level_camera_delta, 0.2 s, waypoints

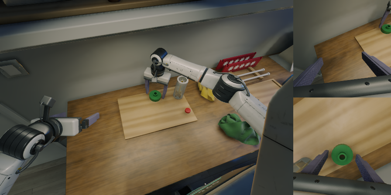R 58 635 501, 0 100 -1, -93 0 38, 90. L -268 498 276, 1 75 67, 100 0 -1, 128. Base. Camera 1539, 1 80 60, 100 -1 0

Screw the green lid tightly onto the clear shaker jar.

R500512500501500499497 L500500500 B500500500
